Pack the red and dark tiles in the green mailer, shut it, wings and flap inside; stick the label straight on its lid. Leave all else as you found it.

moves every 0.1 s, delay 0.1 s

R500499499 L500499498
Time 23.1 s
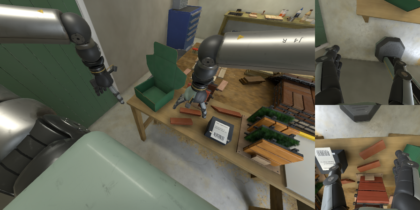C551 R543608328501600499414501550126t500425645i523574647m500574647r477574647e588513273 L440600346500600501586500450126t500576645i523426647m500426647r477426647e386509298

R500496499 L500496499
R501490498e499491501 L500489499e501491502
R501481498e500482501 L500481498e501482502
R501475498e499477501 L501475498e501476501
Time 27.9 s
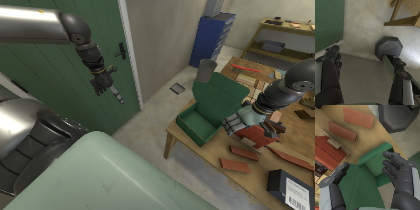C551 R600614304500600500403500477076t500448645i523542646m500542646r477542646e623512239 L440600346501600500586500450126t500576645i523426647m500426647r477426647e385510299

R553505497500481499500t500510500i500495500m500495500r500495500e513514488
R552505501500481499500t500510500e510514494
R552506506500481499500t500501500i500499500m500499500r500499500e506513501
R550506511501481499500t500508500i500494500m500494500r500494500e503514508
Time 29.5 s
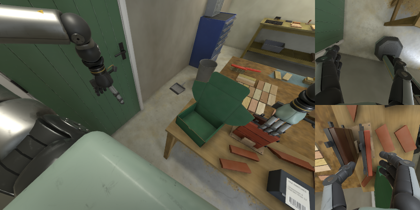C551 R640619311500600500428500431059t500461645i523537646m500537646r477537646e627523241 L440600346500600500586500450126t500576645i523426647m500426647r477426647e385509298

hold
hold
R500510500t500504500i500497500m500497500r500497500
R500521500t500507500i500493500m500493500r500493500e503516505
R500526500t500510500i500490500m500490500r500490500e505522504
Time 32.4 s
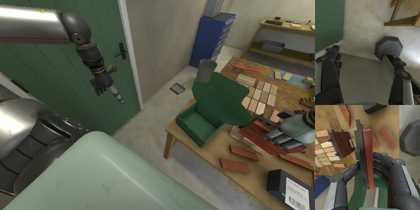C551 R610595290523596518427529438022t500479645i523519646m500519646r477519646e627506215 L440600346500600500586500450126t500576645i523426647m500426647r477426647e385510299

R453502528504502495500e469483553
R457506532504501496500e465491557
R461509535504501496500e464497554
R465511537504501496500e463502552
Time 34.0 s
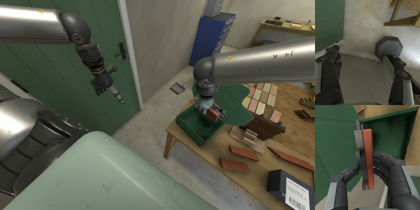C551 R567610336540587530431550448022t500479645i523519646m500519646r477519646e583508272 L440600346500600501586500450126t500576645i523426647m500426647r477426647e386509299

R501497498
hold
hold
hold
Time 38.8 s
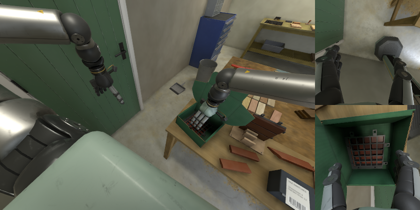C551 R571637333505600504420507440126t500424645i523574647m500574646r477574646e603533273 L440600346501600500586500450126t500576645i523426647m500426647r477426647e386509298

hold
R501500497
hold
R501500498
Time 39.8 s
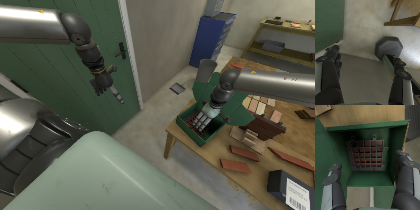C551 R574634327506600503422506438126t500427645i523571647m500572647r477572647e605532270 L440601346501600500586500450126t500576645i523426647m500426647r477426647e386509298

R522474455499495501500t500510500i500490500m500490500r500490500
R523475456498496501500t500509500i500490500m500490500r500489500e525481462
R526476458498497501500t500508500i500490500m500489500r500489500
R531477463499497501500t500506500i500489500m500489500r500489500
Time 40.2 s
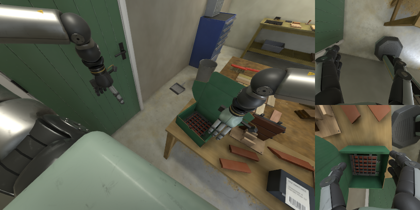C551 R586621307503600503426504433101t500439646i523557647m500557647r477557647e622521249 L440600346501600500586500450126t500576645i523426647m500426647r477426647e386509299

R537479468499497501500t500506500i500489500m500489500r500489500
R545482475499497501500t500507499i500489500m500489500r500489500
R550486484499497500500t500508499i500489500m500488500r500488500e512496468
R552491495499497500500t500508499i500490500m500490500r500490500e506497481
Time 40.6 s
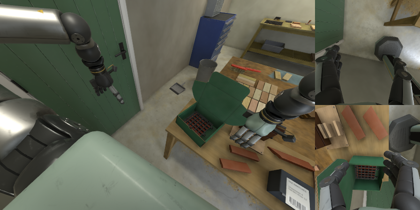C551 R604614297502600502429503429080t500446645i523544647m500544647r477544647e630519231 L440600346501600500586500450126t500576645i523426647m500426647r477426647e385509299

R552494505499497500500t500509500i500495500m500495500r500495500
R551499513499498500500t500510500i500496500m500497500r500497500
R550502518499498500500t500510500m500498500r500498500
R549504523500498500500t500501500m500498500r500497500
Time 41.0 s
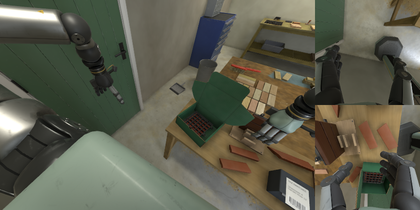C551 R623613301500600501432501427066t500455645i523538647m500538647r477538647e631520229 L440600346501600500586500450126t500576645i523426647m500426647r477426647e385510299

R546505525500498499500t500508499i500493499m500493499r500493499
R545506528500498499500t500502500i500499500m500499500r500499500
R543507530t500503500i500499500m500499500r500500499
R542508530501499499500t500501500i500503500m500503500r500503500
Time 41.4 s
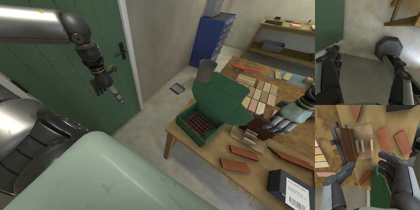C551 R643616312500600500434499425057t500460645i523535647m500535646r477534646e628523240 L440600346500600501586500450126t500576645i523426647m500426647r477426647e385510299

R539508528501499499500i500502500m500502500e473520549
R525504519t500501500e477515537
R509499508501499499500e489506516
hold
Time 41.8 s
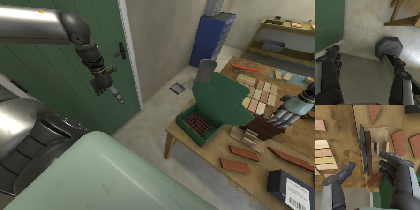C551 R657619322499600500435499424058t500461645i523537647m500537646r477537646e618530257 L440601346500600500586500450126t500576645i523426647m500426647r477426647e385510298

hold
hold
hold
hold
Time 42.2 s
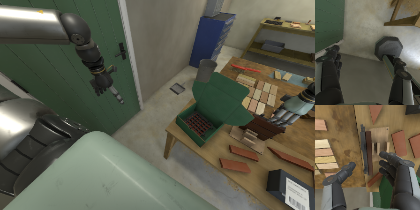C551 R657619322500600500435500424058t500461645i523537647m500537646r477537646e618530258 L440600346500600500586500450126t500576645i523426647m500426647r477426647e385510299

R499500499
hold
hold
hold
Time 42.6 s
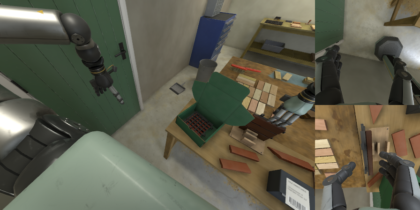C551 R657619323500600500435500424058t500461645i523537647m500537646r477537646e618530258 L440600346501600500586500450126t500576645i523426647m500426647r477426647e385510298

hold
R499512497t500503500i500497500m500497500r500497500 L504501499502497496500t500497500i500503500m500503500r500503500e497501495
R499523496t500506500i500494500m500494500r500494500e504519502 L507504499503493492500t500494500i500506500m500506500r500506500e491507490
R499527496t500509500i500491500m500491500r500491500 L509505499503491490500t500491500i500509500m500509500r500509500
R500523497t500511500i500489500m500489500r500489500 L510505500503492490500t500490500i500510500m500510500r500510500
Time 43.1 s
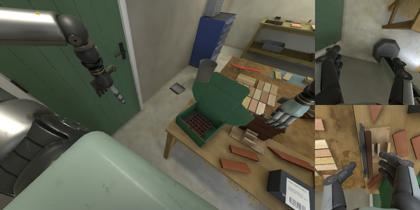C551 R656625322500600500435500424052t500464645i523533647m500533646r477533646e620535258 L442602346508600503589494455123t500571645i523431647m500431647r477431647e382512294

R500517498t500512500i500488500m500488500r500488500e499516505 L510505501503492490500t500490500i500511500m500511500r500511500
R500510499t500512500i500488500m500488500r500488500e498513505 L509505501503491490500t500492500i500511500m500511500r500511500
Rt500512500i500488500m500488500r500489500e498508504 L510505502502491490500t500494500i500511500m500511500r500511500
R499500498500500500500t500511500i500495500m500495500r500494500 L511504503502492491500t500494500i500511500m500511500r500511500
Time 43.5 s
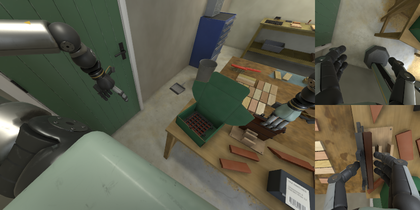C551 R657632322500600500435500424026t500476645i523520647m500520647r477520647e620539258 L447604347522597509593482467099t500561646i523444647m500444647r477444647e377517290

R500500498t500504498i500498499m500498499r500499499 L512505504501492491500t500493500i500511500m500511500r500511500
Rt500513494i500494497m500494497r500495497 L513505504501491490500t500492499i500511500m500511500r500511500
R500500498t500521490i500489495m500489495r500489495 L515505506501491490500t500491499i500511500m500511500r500511500
R500497498t500523490i500487496m500488496r500488496 L515505506500492490500t500491500i500512500m500512500r500512500
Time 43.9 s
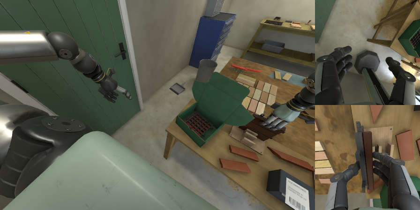C551 R657632322500600500435500424023t500478645i523519647m500519647r477519646e620540259 L453607350534593514593469479079t500553645i523457647m500457647r477457647e375521288

R500488498i500487496m500487496r500488496 L516505508500491490500t500490500i500512500m500512500r500512500
R499476499 L517504509499490491500t500490500i500512500m500512500r500512500
R499461499 L519504510498491491500t500490500i500512500m500512500r500512500
R498450496 L520505512498491491500t500490500i500506500m500506500r500506500
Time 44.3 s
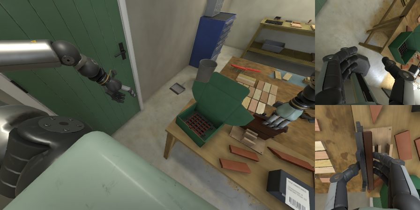C551 R656628322500600500435500424023t500479645i523518647m500519647r477519646e620537258 L459609353544588518590457490058t500544645i523469647m500469647r477469647e374524290

R491452485501501499500e506464478 L521504514497491491500t500489500i500506500m500506500r500506500
R484460473 L523503515496490492500t500489500
R479477461502501499500 L525502515496491493500t500488500
R475490457503502498500 L526501516495491494500t500497499i500503499m500503499r500503499
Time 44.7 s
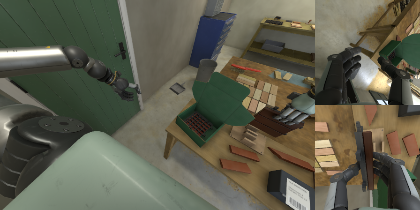C551 R653609316501600501434501425022t500479645i523518647m500519647r477519646e623523248 L469610360553583520584446504038t500533645i523477647m500477647r477477647e375532297

R470497458503502497500 L527500518494491495500t500499500i500501500m500501500r500501500
R464497461503502497500 L529499521493492496500t500497500
R458496465503502497500e510499461 L530499522492492496500t500497500i500501500m500501500r500501500
R454495471503502497500e502489471 L530498522491491497500t500490498i500504499m500504499r500504499
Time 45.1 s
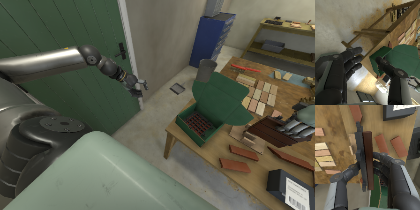C551 R640606299507600506432509427022t500479645i523518647m500519647r477519646e633520223 L481611369557580519578440520032t500528645i523479647m500479647r477479647e379547310

R449494480504502496500e496485485 L530496522491492499500t500498500i500499500m500499500r500499500
R446494489504502496500e494487500 L530495521491493500500t500498500e542532538
R446494501504502496500e491487518 L531493519490493501500e542514535
R447494511504503496500e484480531 L532490520490492501500i500499500m500499500r500499500e544502534
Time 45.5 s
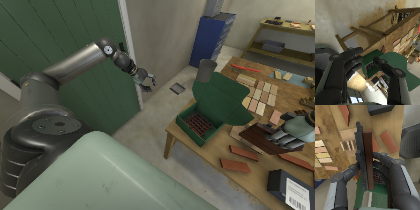C551 R617603291515598513431519430022t500479645i523518647m500519647r477519646e632514217 L496609380557581514572443540027t500523645i523479647m500479647r477479647e399566330

R449495519504503496500e477478541 L532490519490492502500e545495532
R453496524504503496500e474482546 L530489518490493503500e545487528
R455496529504503496500e470485550 L531487516490493504500e547480526
R457498533504502496500e461481549 L532486515490493504500e549476523
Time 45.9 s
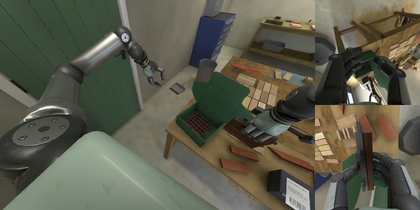C551 R596602300522596518430529435022t500479645i523518647m500519647r477519646e620505236 L509605388553585506568453556027t500523645i523479647m500479647r477479647e418561342

R461500535505502496500e456484546 L531485513491494504500e548471519
R463501536505503495500e457493545 L531482511491494505500e550464515
R465505537505503495500e458502545 L531480510491493506500e554459510
R467509539506503495500e458508544 L532480509491493506500e558457505
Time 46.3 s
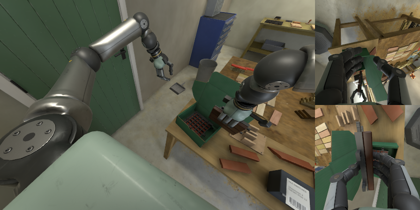C551 R581602314529593522429536439022t500479645i523518647m500519647r477519646e606501251 L521599393548588498566466567027t500523645i523479647m500479647r477479647e434550347

R472515538507503494500e458514542 L532480507491493506500e564458498
R474521536507503493500e456520540 L532479506491493506500e574459491
R484516523505502495500e470516526 L520483503495495504500e555474489
R495505507 L507491501e524491494
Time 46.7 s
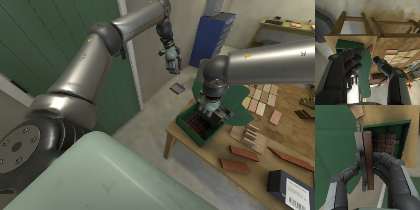C551 R568609332538588528430548446022t500479645i523518647m500519647r477519646e586507270 L535592396540591489561483577027t500523645i523479647m500479647r477479647e461532346

R500498498
R500497497501500500500
L499499497
hold
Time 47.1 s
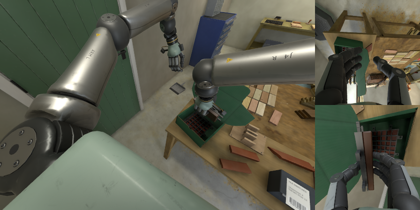C551 R566611334540587530431550448022t500479645i523518647m500519647r477519646e584508272 L537589397539591489560484578027t500523645i523479647m500479647r477479647e466529345

hold
R501499498 L500500496
R502498498 L501499494
hold
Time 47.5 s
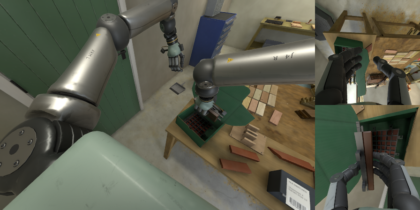C551 R567611334540587530431550448022t500479645i523518647m500519647r477519646e584508272 L537589397539591489560484578027t500523645i523479647m500479647r477479647e465529345

R501498498
hold
hold
R504514501
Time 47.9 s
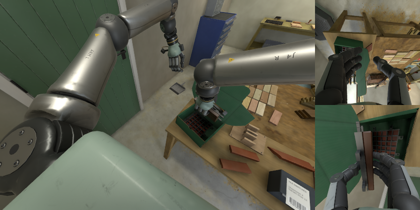C551 R567611334540587530431550448022t500479645i523518647m500519647r477519646e584508271 L537589397539591489560484578027t500523645i523479647m500479647r477479647e465529345

R509530504
R511536505 L500500497
R509532505
R507525503e499518509
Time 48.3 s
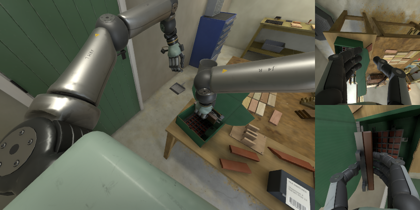C551 R570623336540587530431550448022t500479645i523518647m500519647r477519646e585515275 L537590397539591489560484578027t500523645i523479647m500479647r477479647e465529345

R504517501e498512506
R502508500
R500501499
hold
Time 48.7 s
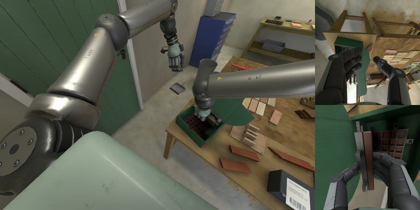C551 R572630338540587530431550448022t500479645i523518647m500519647r477519646e585520278 L537589396539591489560484578027t500523645i523479647m500479647r477479647e464529345

hold
hold
hold
R499498498
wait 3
R496503496499500501500t500511496i500493498m500493498r500494499
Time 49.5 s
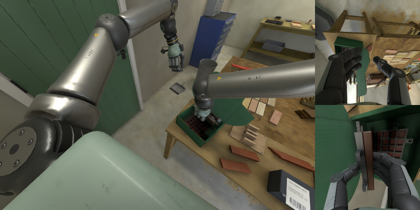C551 R572630337540587530431550448022t500479645i523518647m500519647r477519646e585520277 L537589396539591489560484578027t500523645i523479647m500479647r477479647e464529345

R493507493499500502500t500501500i500499500m500499500r500499500
R492510492498500503500t500499500i500501500m500501500r500501500
R494511493498500503500t500499500
R496511495498500503500t500499500i500500499m500500499r500500499
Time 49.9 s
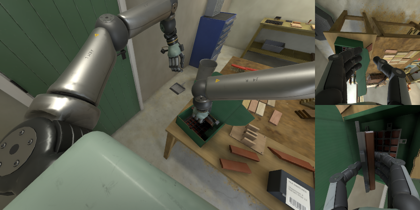C551 R569634335537589528429546447026t500477645i523521647m500521647r477521647e585523279 L537589397539591489560484578027t500523645i523479647m500479647r477479647e465529345

R498512496498500503500t500499500i500501499m500500499r500500499
R499513497498500503500t500495500i500505499m500505499r500504499
R499514498498500503500t500490500i500510500m500510500r500509500
R499515498498500503500t500486500i500514500m500514500r500513500
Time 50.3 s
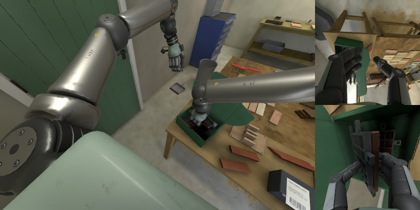C551 R567639334534591525428542445032t500474645i523524647m500524646r477524646e586525279 L537589397539591489560484578027t500523645i523479647m500479647r477479647e465529345

R500516498498500502500t500487500i500512500m500513500r500516500
R500516498499500502500t500488500i500510500m500511500r500517499
R501515499499500503500t500489500i500511499m500512499r500518498
R502513499498500503500t500489500i500514499m500514499r500510500e508517501
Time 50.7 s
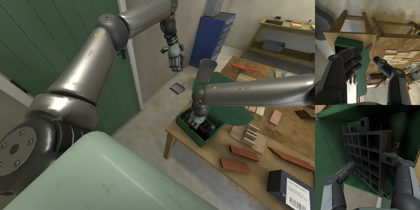C551 R567647334530593522426537444065t500459645i523541647m500542647r477545646e588532280 L537589397539591489560484578027t500523645i523479647m500479647r477479647e465529345

R501510499498500503500t500488500i500516499m500515499r500506501e510519500
R501506500497500505500t500488500i500516499m500516499r500505501e510512498
R501503499495500507500t500487500i500516499m500515499r500508501
R501502499494500508500t500487500i500508500m500508500r500511500
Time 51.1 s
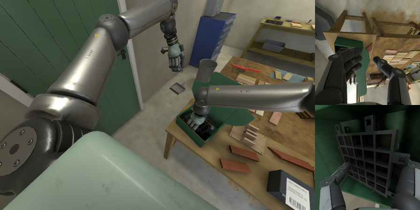C551 R567651334524595518424531443093t500447645i523558646m500558646r477554646e591537280 L537590396539591489560484578027t500523645i523479647m500479647r477479647e464530345

R501502500495500507500t500488500i500505501m500505501r500512500
R505500503498500504500t500489500i500506501m500505501r500512499
R507498503t500490500i500507501m500505501r500515498
R503493500t500491500i500504501m500507501r500514498
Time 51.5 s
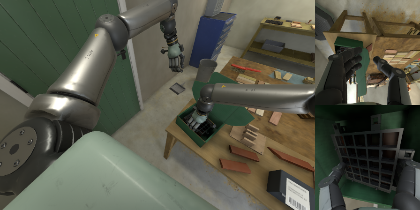C551 R568652335517598513422521441117t500434645i523569646m500568646r477569646e594538279 L537590397539591489560484578027t500523645i523479647m500479647r477479647e464529345

R498484496499500501500i500503501m500505501r500509499
R500469493497500503500t500495500i500504501m500504501r500498502
R504456491496500506500i500503500m500500501r500494502
R507452490495500508500i500499500m500499500r500494502
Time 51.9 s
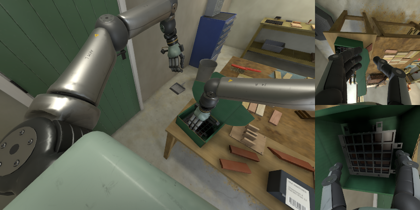C551 R568642333514598510421517441126t500426645i523576647m500576646r477578645e596534276 L537590396539591489560484578027t500523645i523479647m500479647r477479647e464529345

R507454491495500507500i500498500m500498500e511475484
R504472494496500504500
R500489498
hold
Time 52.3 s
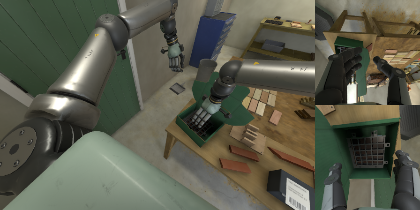C551 R570627331506600504420507440126t500425645i523574647m500574647r477574647e601524270 L537589397539591489560484578027t500523645i523479647m500479647r477479647e464529345

hold
hold
hold
B498502495
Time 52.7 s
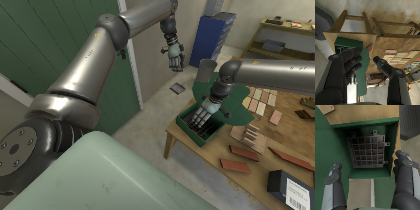C551 R570627331506600504420507440126t500425645i523574647m500574647r477574647e601523270 L537589396539591489560484578027t500523645i523479647m500479647r477479647e464529345

B493510481
R500499498 B488521464
B483529450
B481532444
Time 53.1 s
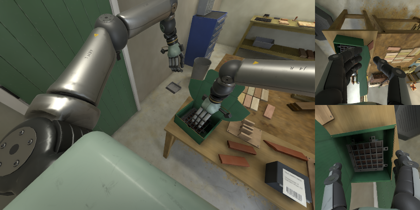C551 R569627330506600504420507440126t500425645i523574647m500574647r477574647e601523272 L537589396539592489560484578027t500523645i523479647m500479647r477479647e462529345

B482531446
B485525455
B491516471
R503501500500500501500
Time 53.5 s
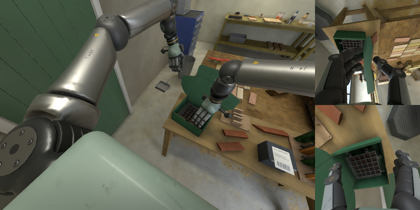C551 R570627331506600504420507440126t500425645i523574647m500574647r477574647e603524272 L538589397539591489560484578027t500523645i523479647m500479647r477479647e465529345

hold
hold
hold
hold
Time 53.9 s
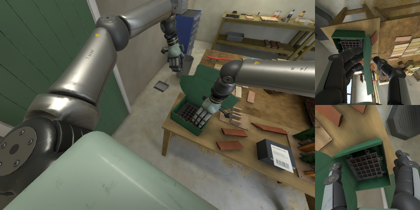C551 R570627331505600504420506440126t500425645i523574647m500574647r477574647e601524270 L537590396539592489560484578027t500523645i523479647m500479647r477479647e464529345

hold
hold
hold
hold
